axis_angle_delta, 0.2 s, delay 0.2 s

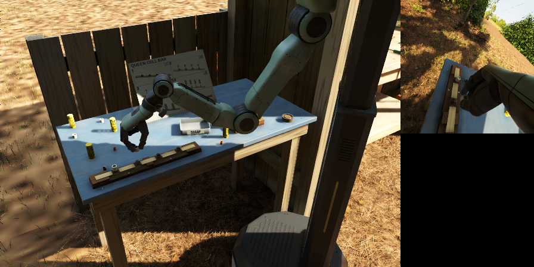R 621 322 946, -1 -1 -100, 86 51 -1, 9, tips 20 43 148, 31 72 150, 8 70 149, -13 52 68. Base. Camera -4 1171 1641, 33 -78 -53, -93 -38 -2

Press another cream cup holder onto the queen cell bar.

position: 0.1 1.0 -0.6; rotation: 0.55 -0.21 0.81 0.9; gripper: 0.0; thumb: 0.1 1.0 -0.3; index: -0.1 -0.6 -0.2; middle: 0.0 -0.4 -0.1; ring: 0.0 -0.1 0.0
base: 0.0 0.0 0.0
